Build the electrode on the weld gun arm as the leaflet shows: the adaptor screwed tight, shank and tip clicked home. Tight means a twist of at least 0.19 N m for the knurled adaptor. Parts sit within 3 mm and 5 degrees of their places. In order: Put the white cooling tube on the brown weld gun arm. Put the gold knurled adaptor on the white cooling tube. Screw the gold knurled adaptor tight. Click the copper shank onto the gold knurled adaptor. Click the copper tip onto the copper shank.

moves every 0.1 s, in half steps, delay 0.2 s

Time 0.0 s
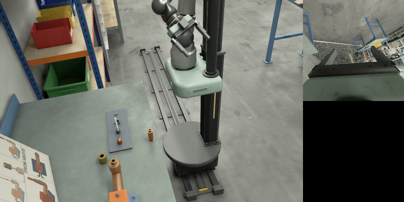C539 R536639504560562449576474559110e540576611

hold
B500502504
B500506515
B500511530
B500516544
B501521555
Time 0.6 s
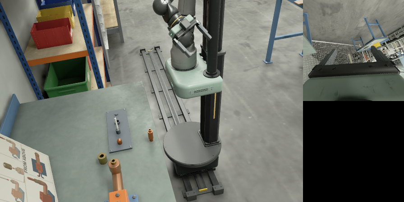C539 R540639502562562452574474563110e540576609

B502525564
B503527569
B505527571
B507525569
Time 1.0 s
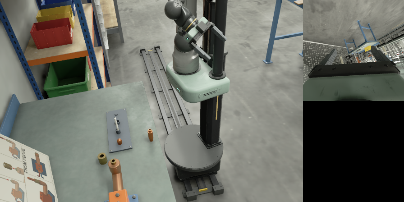C539 R559639494570562464561475575110e538576599

B507523564
B506520555
B506516545
B505510531
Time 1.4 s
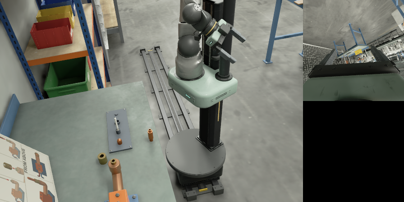C539 R578639489576562479545474586110e537576588

B503505517
hold
hold
hold
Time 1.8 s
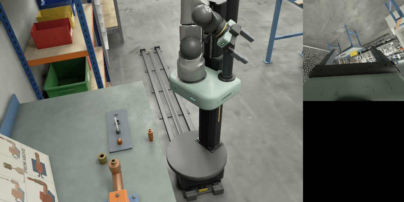C539 R583639488577562484539474588110e536576584

hold
hold
R500496500
R500484500e500484500
R500466500e500466500
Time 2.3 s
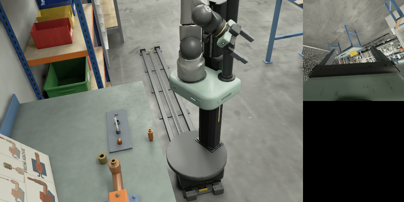C539 R583638488577562484539474588110e536576584

R500454500e500458500
R500450500e500460503
R500454500e500460503
R500460500e500460500
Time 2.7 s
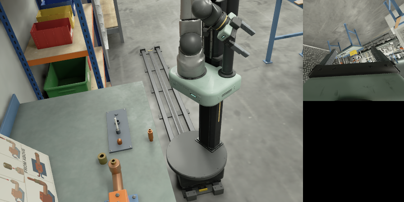C539 R583628488577562484539474588110e536568585

R500464500e500460497
R500474500e500458494
hold
hold
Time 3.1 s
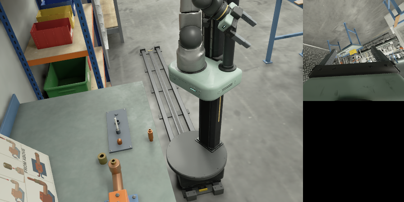C539 R583621488577562484539475588110e536559585

hold
hold
hold
R479508500503494505460
R455520501507488511460
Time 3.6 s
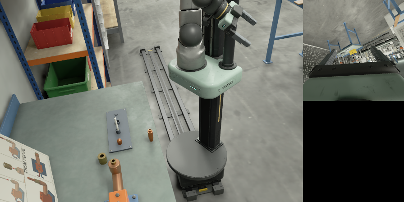C539 R583621488577562484539474588110e536559584

R430534499509484518460
R415542502509478523460
R405546501509476526500
R401548500508474528500
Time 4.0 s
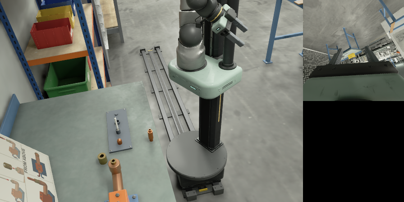C539 R572627489571570494533474591052e536557576

R401546500505474528500
R402546501504474529500
R401546500501474530500
R402544499500472528500
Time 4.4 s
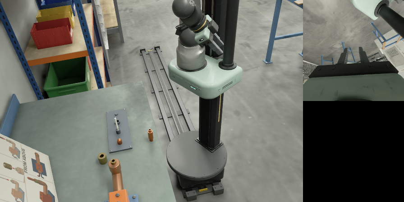C539 R550637489556583510520475595033e534556564

R403544497500472528500
R403544497497474529500
R402542496494474529500
R405542495494472529500
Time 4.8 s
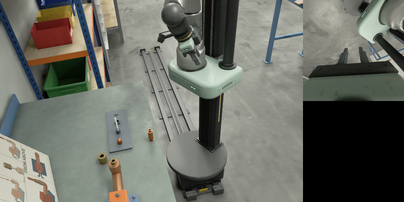C539 R529647488534592519506477597033e532556555

R404542493492472528500
R404542493491472526500
R406540494488472527500
R407538492487472525500
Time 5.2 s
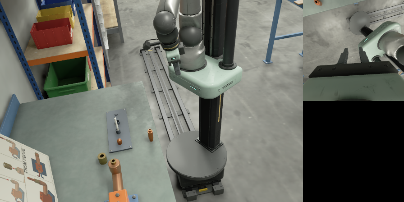C539 R507656487511597519490482598033e529556550

R408538491485472524500
R408538491485472524500
R410538489484472523500
R412536489483470520500
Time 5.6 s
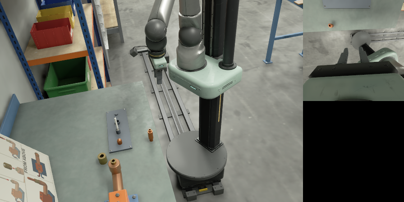C539 R487664486490599510472488595033e527557546

R412536489482470521500
R412536489480472520500
R417536487480472517500
R421538486480472517500
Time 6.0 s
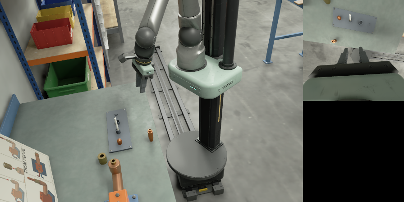C539 R467673484475597494453493588033e523558542

R430540483481472516500
R442542482483476514500
R459544481487484510500
R474544481491488505500
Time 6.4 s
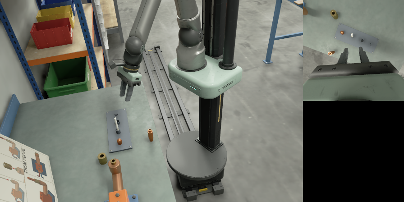C539 R451681480468591476436498577033e512561536

R486534486495494503500
R492522491
R498510493
hold
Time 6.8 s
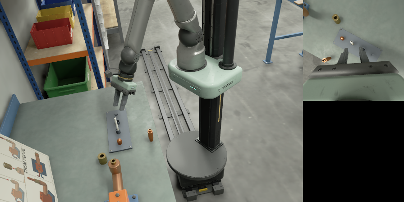C539 R446690477466589468431500572033e504565532

hold
hold
R494514492
R486528483
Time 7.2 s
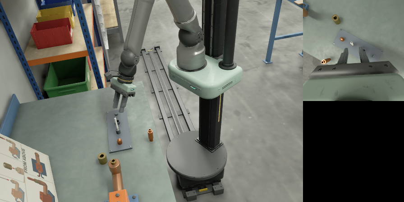C539 R446691477466588468431500573033e503565531

R482538477
R482540475
R484540479
R484536484
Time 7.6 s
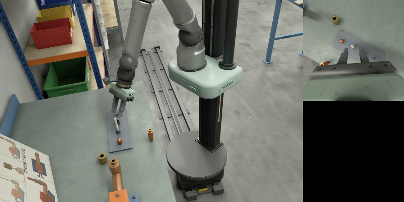C539 R443697473466589468431500573033e498570524

R489526491
R494516495499500502500
hold
R500502500
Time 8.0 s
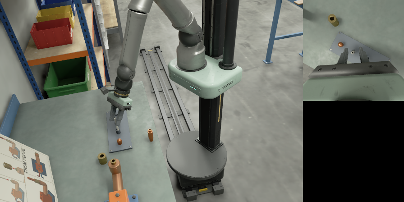C539 R440704469466588468431500573033e493574519

R500500500
hold
R500500500500500500466
R500500500
hold
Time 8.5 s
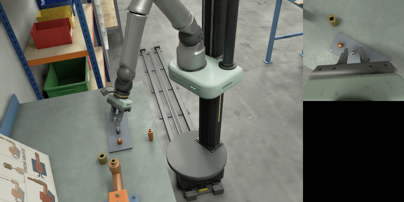C539 R440704469466588468431500573024e493575519

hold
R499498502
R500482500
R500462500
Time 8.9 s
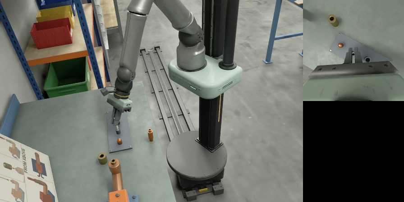C539 R440704469466588467431500573007e493575519

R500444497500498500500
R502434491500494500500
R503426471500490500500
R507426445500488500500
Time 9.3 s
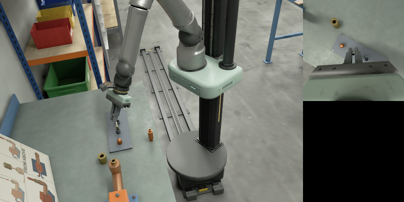C539 R440695469466588467430500572008e498569526

R508438426500488500500
R509450411500488500500
R510458407500490500500
R512460405498490499500
